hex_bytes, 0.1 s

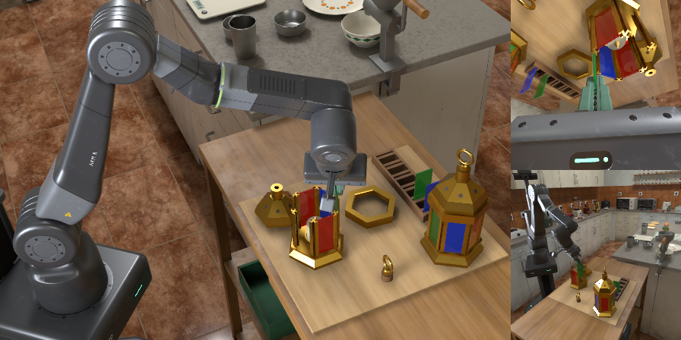R 82 974 1012, 6 91 41, -99 0 14, 2. Base. Camera 1976, -5 67 74, 100 8 0

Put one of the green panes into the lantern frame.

84D7FB8A9800800800FFF800800800
